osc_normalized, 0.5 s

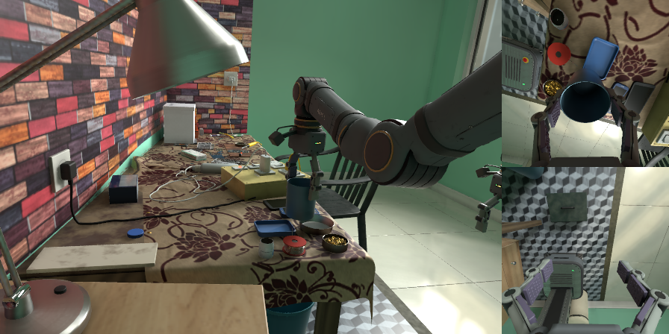R 532 -216 25, 0 0 -100, 0 -100 0, 106. L 607 299 118, 0 0 -100, 93 36 -1, 71. Camera -125 574 381, 94 -19 -27, -18 -98 5

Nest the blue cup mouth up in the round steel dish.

[0.001, -0.005, -0.002, 0.000, 0.000, 0.000, -1.00, 0.068, -0.243, -0.071, 0.000, 0.002, -0.114, -0.26]
